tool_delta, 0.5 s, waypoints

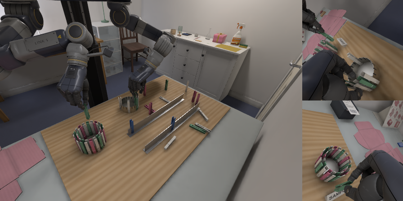R -232 331 385, 0 100 -1, -11 -1 -99, 0, tips 16 35 124, 16 55 125, 7 44 68, -10 40 59, -21 39 54. L -52 382 553, -3 100 -8, 86 6 51, 13, tips 15 -28 124, 16 -67 126, 6 -44 66, -10 -41 60, -22 -40 55. Base. Camera 473, 3 61 79, 100 -4 0

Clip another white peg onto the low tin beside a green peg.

R543417475498500476501t502516494i503484493m500500496r499502498l500501498 L493568463497500478501t500501500i500499500m500500505r500500504l500500503 B500500500
